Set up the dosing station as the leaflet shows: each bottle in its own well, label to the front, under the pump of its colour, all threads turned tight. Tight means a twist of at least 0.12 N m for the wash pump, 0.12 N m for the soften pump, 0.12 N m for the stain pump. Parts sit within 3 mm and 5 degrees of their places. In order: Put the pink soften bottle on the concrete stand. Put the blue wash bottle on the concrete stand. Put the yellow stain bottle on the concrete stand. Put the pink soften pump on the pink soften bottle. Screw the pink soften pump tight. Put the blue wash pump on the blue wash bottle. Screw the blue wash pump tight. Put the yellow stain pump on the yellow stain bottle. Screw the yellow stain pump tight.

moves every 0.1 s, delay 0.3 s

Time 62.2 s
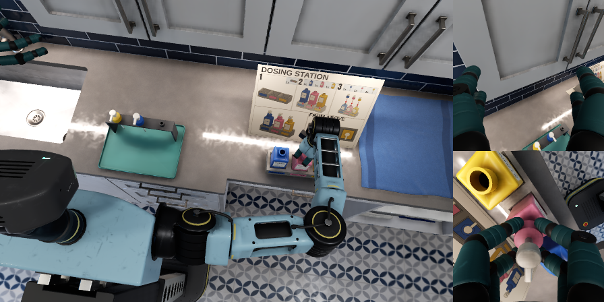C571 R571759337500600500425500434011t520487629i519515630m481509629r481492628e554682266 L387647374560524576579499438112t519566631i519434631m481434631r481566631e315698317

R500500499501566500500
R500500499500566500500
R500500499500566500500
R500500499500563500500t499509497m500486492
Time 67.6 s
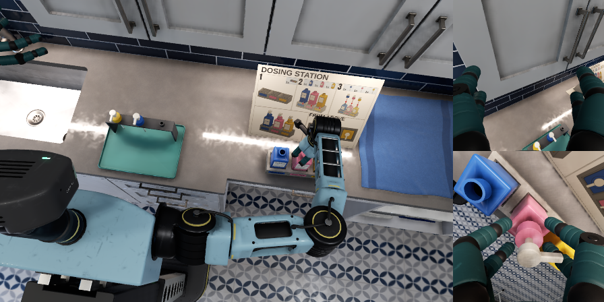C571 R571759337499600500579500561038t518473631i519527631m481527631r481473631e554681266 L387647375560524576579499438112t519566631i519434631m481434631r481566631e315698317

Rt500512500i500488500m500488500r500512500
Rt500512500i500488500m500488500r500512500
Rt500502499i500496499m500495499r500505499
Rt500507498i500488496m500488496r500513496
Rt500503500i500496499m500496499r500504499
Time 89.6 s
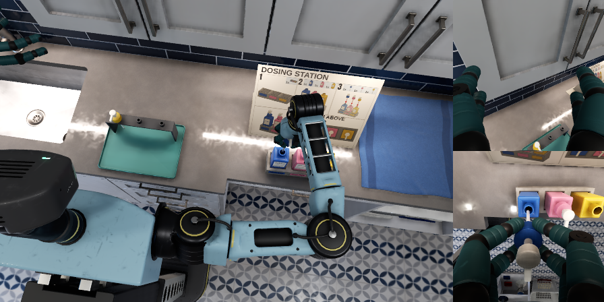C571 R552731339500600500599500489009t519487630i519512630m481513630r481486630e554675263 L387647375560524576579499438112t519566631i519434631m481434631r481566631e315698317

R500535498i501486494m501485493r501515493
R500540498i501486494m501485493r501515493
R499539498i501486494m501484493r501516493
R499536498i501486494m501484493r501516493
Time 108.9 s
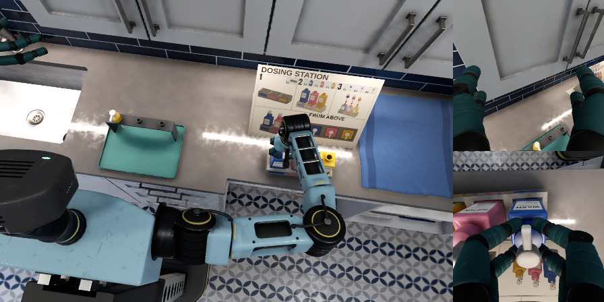C571 R552760339500600500401500516010t518486630i519512630m481513631r481487630e554683266 L387647374560524576579499438112t519566631i519434631m481434631r481566631e315698317

Rt500499500i500501500m500501500r500499500
Rt500497500i500503500m500503500r500497500
Rt500495500i500505500m500505500r500495500
Rt500487500i500515500m500514499r500486500
Rt500487500i500517500m500513500r500484500
Rt500493500i500511501m500509500r500489501
Ri500503501r500497501
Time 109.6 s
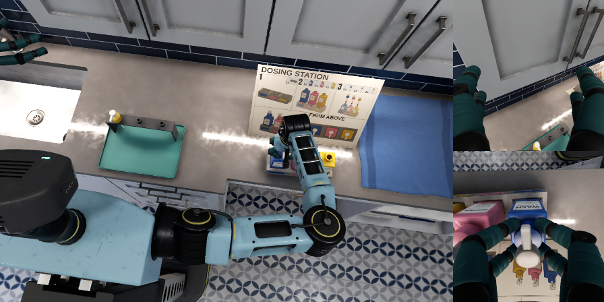C571 R552760339500600500401500517024t518479631i519518630m481520631r481481630e554683266 L387647375560524576579499438112t519566631i519434631m481434631r481566631e315698317

hold
R499496499
R499483498
R499468499
R498457499501499500500
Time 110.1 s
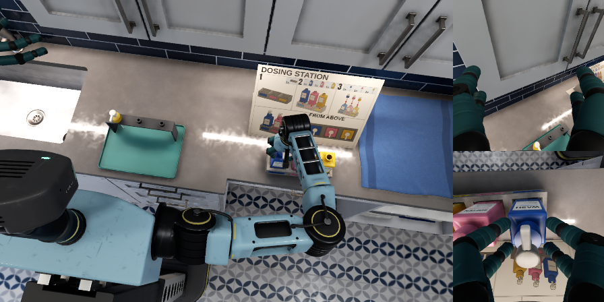C571 R551760339500600500401500517040t518472631i519528631m481528631r481472631e554683266 L387647375560524576579499438112t519566631i519434631m481434631r481566631e315698317

R492455500501495500500
R478458502502484500500
R461464505504472499500
R444471508506461498500
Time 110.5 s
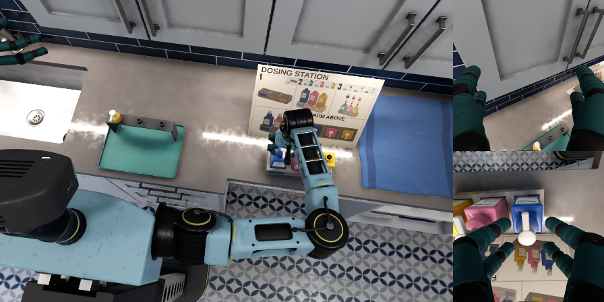C571 R551749339501600500401500517040t518472631i519528631m481528631r481472631e554680264 L387647375560524576579499438112t519566631i519434631m481434631r481566631e315698317

R432477510508453497500
R425483510508449497500e499510520
R423488511509448496500
R423493511509448494500
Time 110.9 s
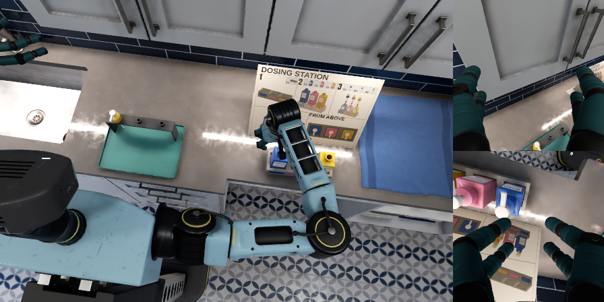C571 R537737342501600506402503482040t518472631i519528631m481528631r481472631e554677264 L387647374560524576579499438112t519566631i519434631m481434631r481566631e315698317

R423497511509449493500
R423500511509450492500
R423502511509451491500
R423503512510451489500e473525555
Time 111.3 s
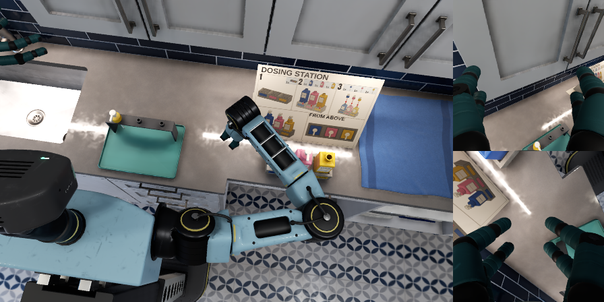C571 R511733346501599517432513428040t518472631i519528631m481528631r481472631e553682272 L387647374560524576579499438112t519566631i519434631m481434631r481566631e315698317

R423503511510452488500
R423504511510452487500
R423505511510453486500
R424506512511453484500
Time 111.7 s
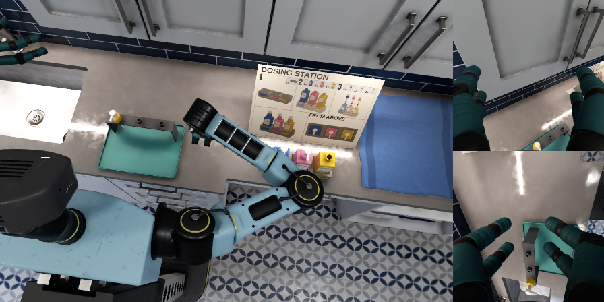C571 R484734352500596528487527405040t518472631i519528631m481528631r481472631e547692290 L387647375560524576579499438112t519566631i519434631m481434631r481566631e315698317

R424507511511454483500
R424507511511455482500
R425508512511455481500
R425509513512456480500
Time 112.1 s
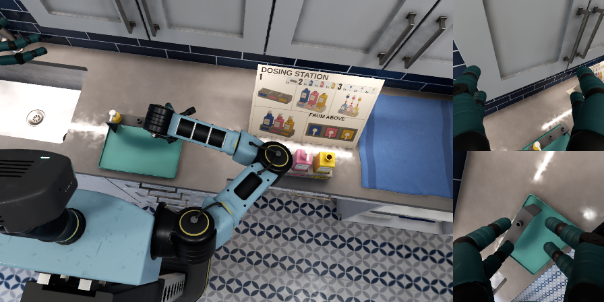C571 R453736357498592539553534422040t518472631i519528631m481528631r481472631e526698314 L387647375560524576579499438112t519566631i519434631m481434631r481566631e315698317

R426510513512457479500
R429513514511459478500
R434515516510462479500
R449518517508471484500
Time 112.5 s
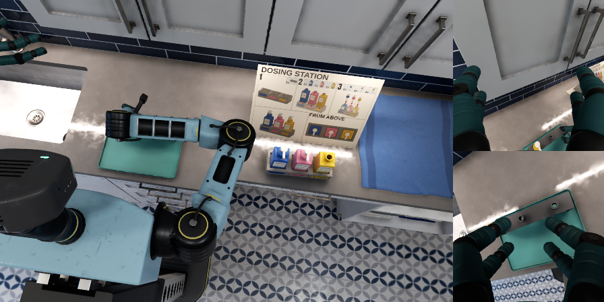C571 R429739362497588548588525460040t518472631i519528631m481528631r481472631e510696324 L387648375560524576579499438112t519566631i519434631m481434631r481566631e315698317

R466519517506480489500
R484514511504489495500
hold
R501502501
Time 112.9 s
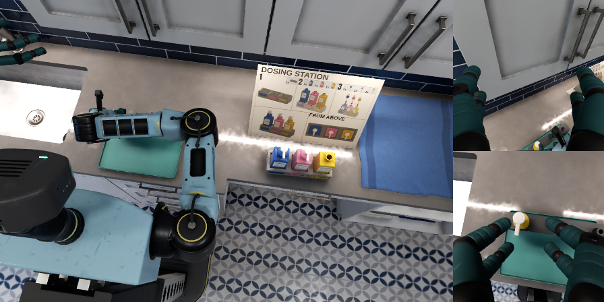C571 R407745368497583556600503502040t518472631i519528631m481528631r481472631e487692330 L386648375560524576579499438112t519566631i519434631m481434631r481566631e315698317

hold
hold
hold
hold
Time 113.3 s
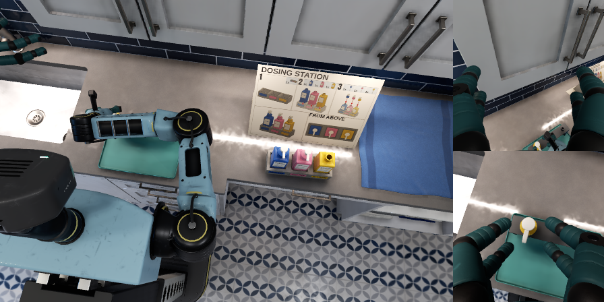C571 R404747370495582557600499509040t518472631i519528631m481528631r481472631e482692330 L387647375560524576579499438112t519566631i519434631m481434631r481566631e315698317

R502500499
R503500499
hold
hold
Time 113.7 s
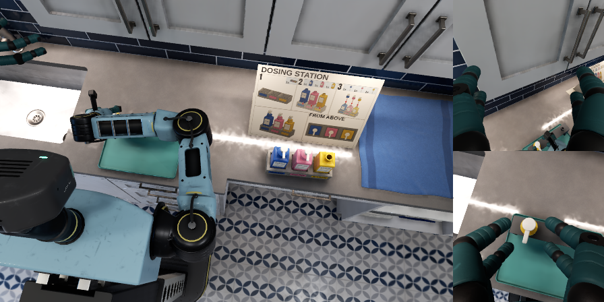C571 R404748371495582557600500509040t518472631i519528631m481528631r481472631e482692330 L387648375560524576579499438112t519566631i519434631m481434631r481566631e315698317

hold
hold
R500513506t500496501i500504500m500504501r500496500
R499526513500499500500
R499533518t500497500m500503500
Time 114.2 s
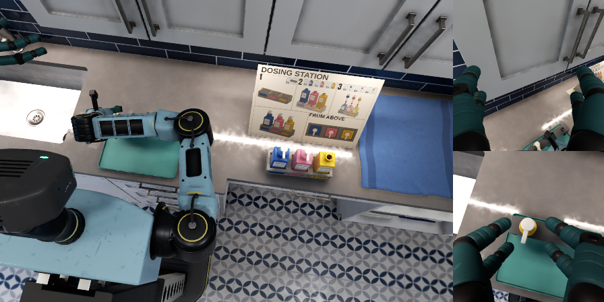C571 R405748371495582557600500509040t518472631i519528631m481528631r481472631e483692330 L387647375560524576579499438112t519566631i519434631m481434631r481566631e315698317

R499531518
R499525515
R500519512
R500511506
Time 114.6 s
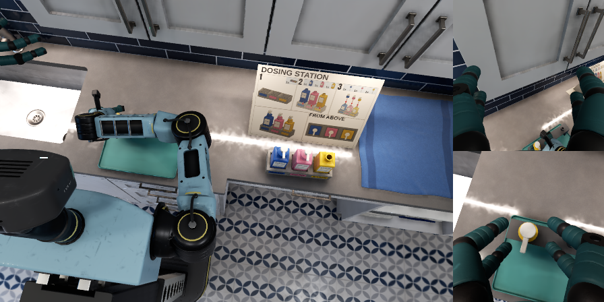C571 R404756375495582557600499509047t518468631i519531631m481532631r481469631e480696329 L387647375560524576579499438112t519566631i519434631m481434631r481566631e315698317

hold
hold
hold
Rt500506500i500494500m500494500r500506500
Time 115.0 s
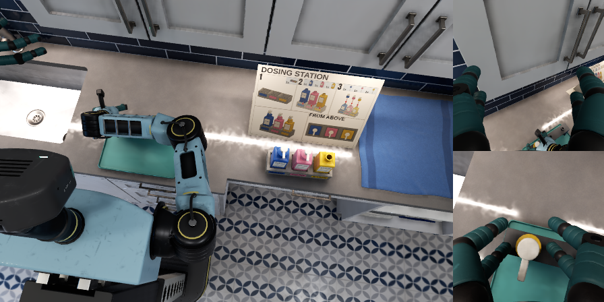C571 R404763380495582557600499509047t518468631i519531631m481532631r481468631e478698328 L387648375560524576579499438112t519566631i519434631m481434631r481566631e315698317

Rt500512500i500488500m500488500r500512500
Rt500509500i500492500m500491500r500508500
Rt500504499i500492498m500493498r500507498
Rt500507497i500486495m500486495r500515495
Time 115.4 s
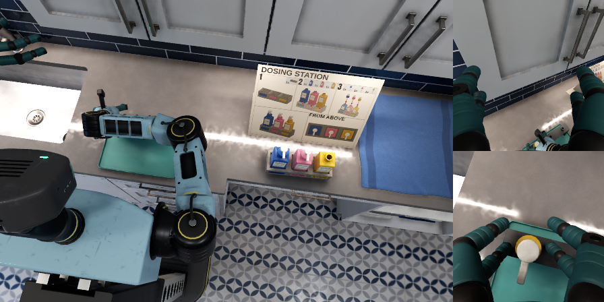C571 R404763380495582557600500510037t518474631i519527631m481527631r481473631e478698328 L387648375560524576579499438112t519566631i519434631m481434631r481566631e315698317

Rt500512496i500479492m500478492r500522492
Rt500512496i500482493m500478492r500523492
Rt500507498i500490496r500522492
R501497499t500501500i500498500m500480493r500520493
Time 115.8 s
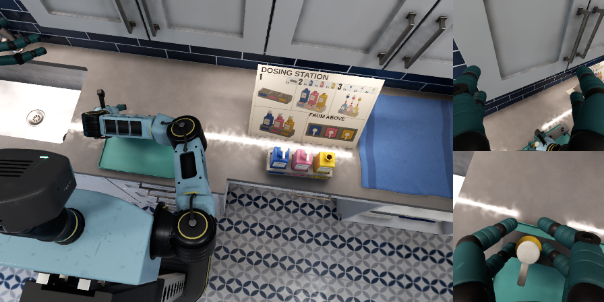C571 R404763380495582557600500510018t518481629i519515629m481523630r481477630e478698328 L387648375560524576579499438112t519566631i519434631m481434631r481566631e315698317

R501485499t500491504i500516507m500497501r500503501
R501469499t500491504m500496501
R501450499
R501439498m500494500r500506500
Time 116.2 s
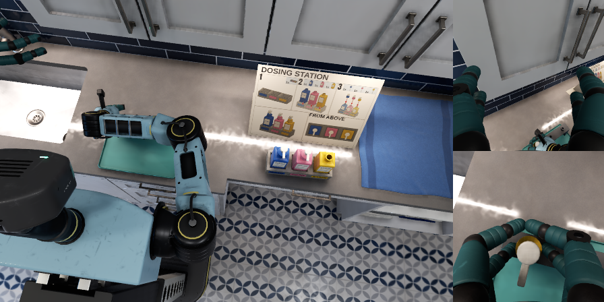C571 R404762380495582557600500510000t518489627i519504625m481522630r481478631e478698328 L387648375560524576579499438112t519566631i519434631m481434631r481566631e315698317

R501440498m500493499r500507499
R502451499
R502465499m500492498r500508498
R505476498m500491497r500509497
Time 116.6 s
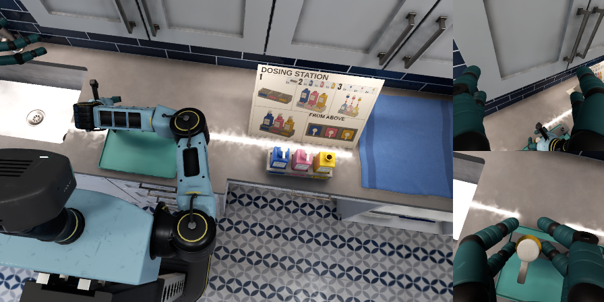C571 R404745380494582557600500510022t518481631i519519631m481523632r481477633e480691330 L387648375560524576578499438112t519566631i519434631m481434631r481566631e315698317

R513480497
R525480496500499500500m500490497r500510497
R544478493r500510497
R560477491499499500500m500489497r500511496
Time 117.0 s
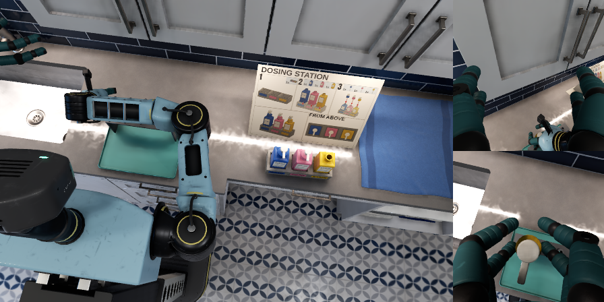C571 R405732380495582557600500510022t518481631i519519631m481523632r481477632e483684332 L387648375560524576579499438112t519566631i519434631m481434631r481566631e315698317

R571479489499499500500
R575481488m500488496r500512496
R576484488500498499500m500487496
R575485488r500513496
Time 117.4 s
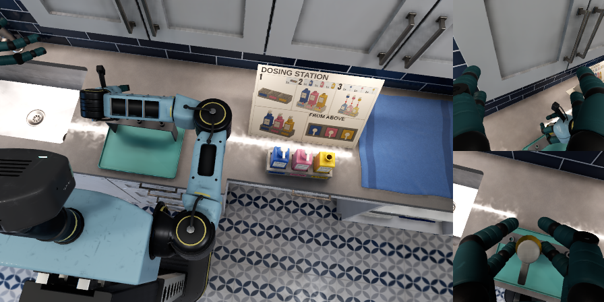C571 R423725377493582557599500511022t518481631i519519631m481523632r481477632e502680330 L387648375560524576578499438112t519566631i519434631m481434631r481566631e315698317

R575486488m500486496
R576486487499499499500r500514496
R576487487m500485495
R577488487499499500500r500515495
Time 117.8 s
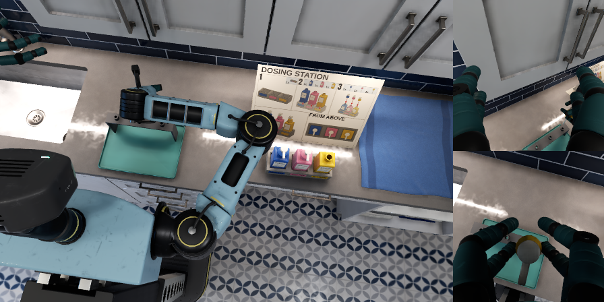C571 R446720374492581557599500513022t518481631i519519631m481523632r481477631e521678323 L387647375560524576578499438112t519566631i519434631m481434631r481566631e315698317

R576489487m500484495r500516495
R576489486499499499500
R576489486500499499500m500483494r500517495
R576490486
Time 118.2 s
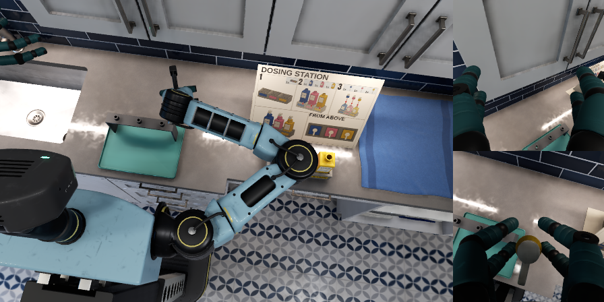C571 R472715369491582557599500515022t518481631i519519631m481522632r481478631e541677304 L387647375560524576578499438112t519566631i519434631m481434631r481566631e315698317

R576490486m500482494r500518494
R576491486
R575492485500499500500r500519494
R575493485m500481493
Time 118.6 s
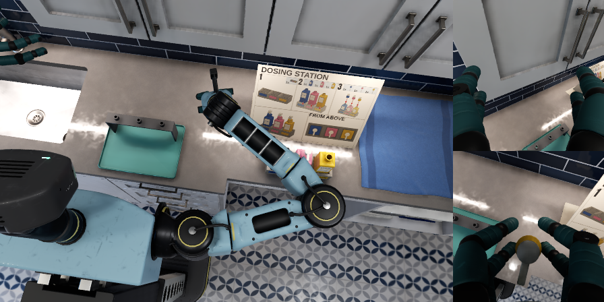C571 R502711364491582557599500516022t518481631i519519631m481522632r481477632e554675272 L387647374560524576578499438112t519566631i519434631m481434631r481566631e315698317

R575495484r500520493
R575497483m500480493
R574499481500500499500r500521493e496500473
R574502480e495501479
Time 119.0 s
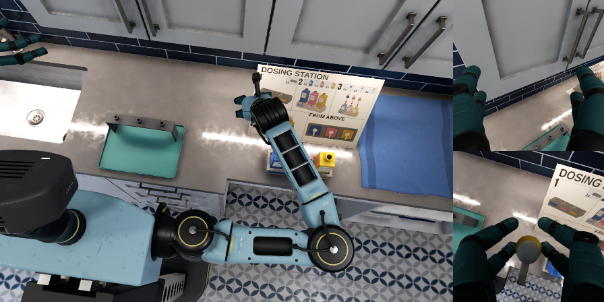C571 R529709359489582557598501518022t518481631i519519631m481522632r481478632e553673254 L387647374560524576578499438112t519566631i519434631m481434631r481566631e315698317

R573507479m500479492r500522493e497503486
R572511478
R570516476m500478492r500523492
R567521475
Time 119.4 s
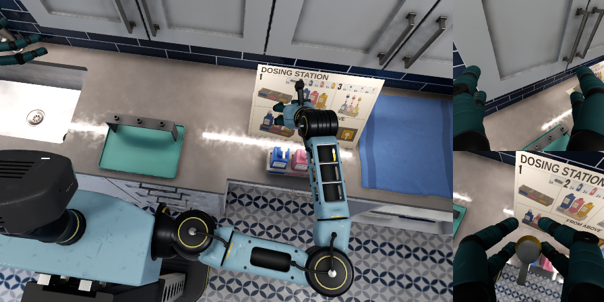C571 R552709353489582557598500518022t518481631i519519631m481522632r481478632e552672247 L387647374560524576578499438112t519566631i519434631m481434631r481566631e315698317

R563527475r500524491
R557532476500501499500m500477491
R543533481r500525491
R528531486m500476491
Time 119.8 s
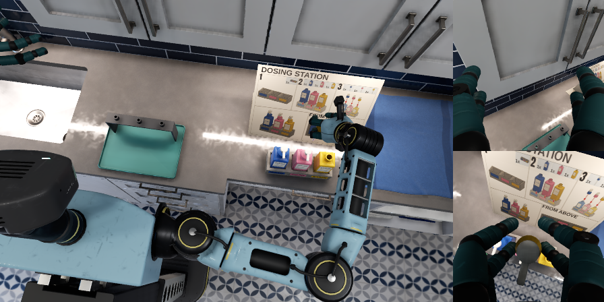C571 R576715345489582557598501518022t518481631i519519631m481522632r481478632e551673244 L387647374560524576578499438112t519566631i519434631m481434631r481566631e315698317

R513521492499501499500r500525490
R504510496m500475490r500526490
hold
Rm500474490r500527489
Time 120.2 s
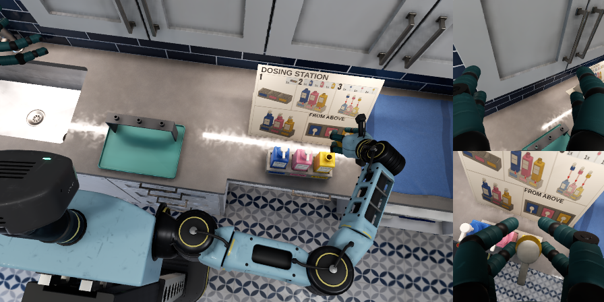C571 R592728338489582557598501518022t518481631i519519631m481522632r481478632e552674246 L388647374560524576579499438112t519566631i519434631m481434631r481566631e315698317

hold
hold
Rm500473489r500528488
R498499500
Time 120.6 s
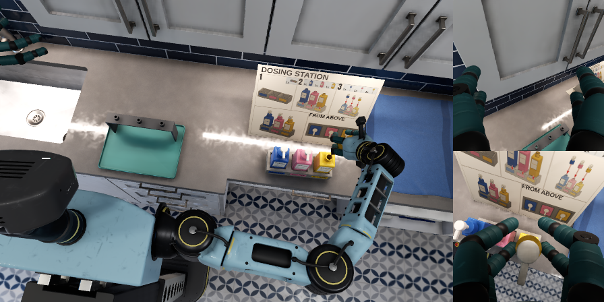C571 R592728338490582556599500517022t518481631i519519631m481522632r481478632e552674246 L387647374560524576579499438112t519566631i519434631m481434631r481566631e315698317

R497498500
Rm500472488r500529487
hold
Rm500471488
Rr500530487
Rr500530486
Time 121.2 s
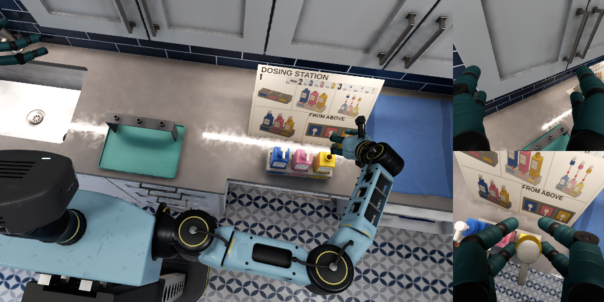C571 R591728338490582556599500517022t518481631i519519631m481522632r481478632e552674246 L387647375560524576579499438112t519566631i519434631m481434631r481566631e315698317

R498500498m500470487
R497503496500501500500r500531486
R496510496m500469487
R497520496r500531485
R498531498m500469486
R499539499m500468486r500532485
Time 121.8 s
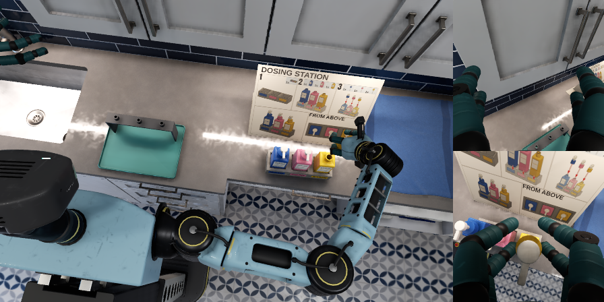C571 R591729338490582556599500516022t518481631i519519631m481522632r481478632e552674245 L387647375560524576579499438112t519566631i519434631m481434631r481566631e315698317

R499541499
R500538498500501499500m500467485r500532484
R499532498
R499525498r500533484
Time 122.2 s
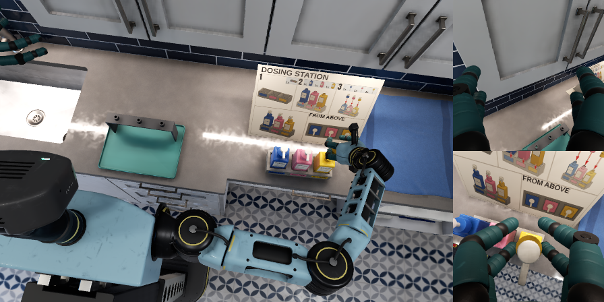C571 R591742338490582556599501516022t518481631i519519631m481522632r481478632e552674248 L387647374560524576579499438112t519566631i519434631m481434631r481566631e315698317

R499516498m500466484
R499508499
Rr500534483
Rm500465483
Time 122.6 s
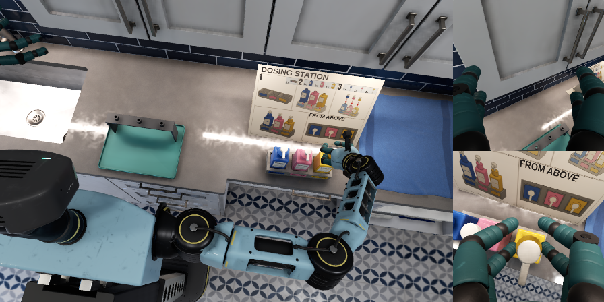C571 R591752337491582556599500516022t518481631i519519631m481522632r481479631e553675250 L387647374560524576579499438112t519566631i519434631m481434631r481566631e315698317

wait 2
R498500499501500500500m500464482r500535482
R498501499
R498503499
R499505499m500463481
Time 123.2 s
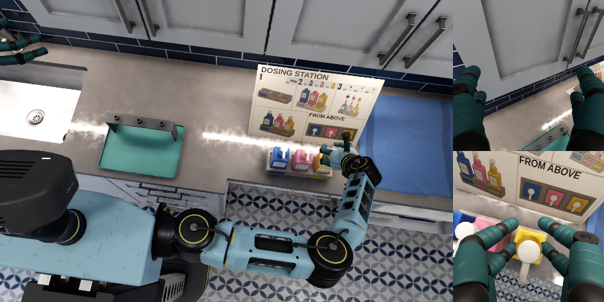C571 R591753338491582556599500516022t518481631i519519631m481522632r481479631e553676251 L387647374560524576579499438112t519566631i519434631m481434631r481566631e315698317

R499506499r500536481
R499506499
Rm500462481
R499502499m500462480
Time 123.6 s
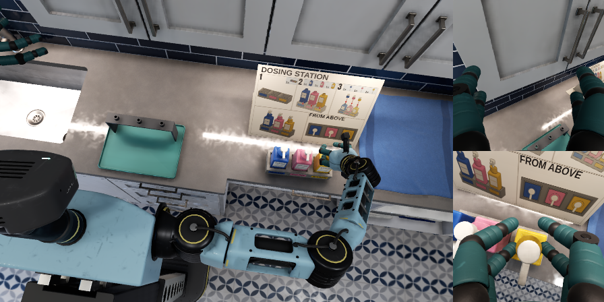C571 R591755337491582557599500516022t518481631i519519631m481522632r481479631e553676252 L387647374560524576579499438112t519566631i519434631m481434631r481566631e315698317

R499500499r500537480
hold
hold
Rt500493500i500507500m500467482r500532483
Rt500488500i500512500m500473485r500526486
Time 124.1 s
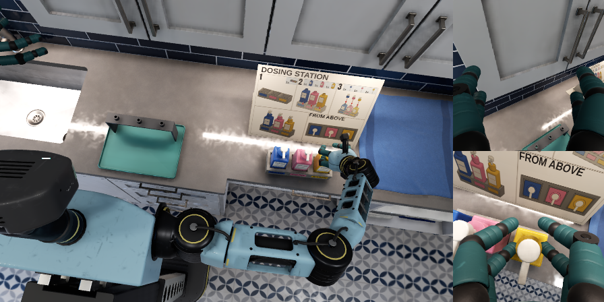C571 R591756338491582557599500516022t518481631i519519631m481522632r481479631e553676253 L387647374560524576579499438112t519566631i519434631m481434631r481566631e315698317

Ri500511500m500475486r500524487
Rm500476487r500522488
Rm500478489r500521489
Rm500480491r500520491
Rm500482492r500519492
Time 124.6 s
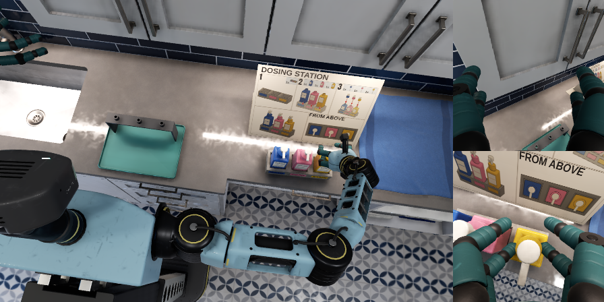C571 R591756338491582557599500516044t518470631i519529631m481522630r481478630e553676253 L387647375560524576579499438112t519566631i519434631m481434631r481566631e315698317

Rm500483493r500517493
R498499499499500500500m500485494r500516494
R498499498492500499500m500487495r500514495
R498501498485500498500m500488496r500513496
R499502497477500496500m500490497r500511497
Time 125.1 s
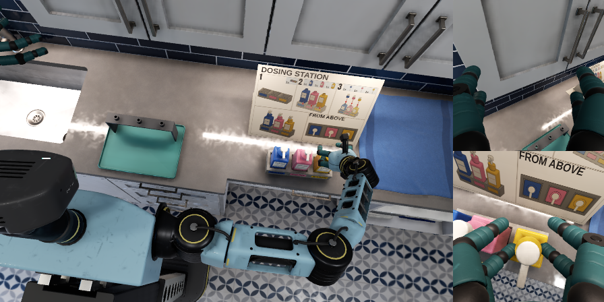C571 R591756338491582557599500516046t518469631i519531631m481522629r481477629e553676253 L387647374560524576579499438112t519566631i519434631m481434631r481566631e315698317

R500503497472500495500m500491498r500509498
R501504496469500494500m500493498r500508498
R501504495469502495500m500494499r500506499
R501503494474509496500m500496500r500505499
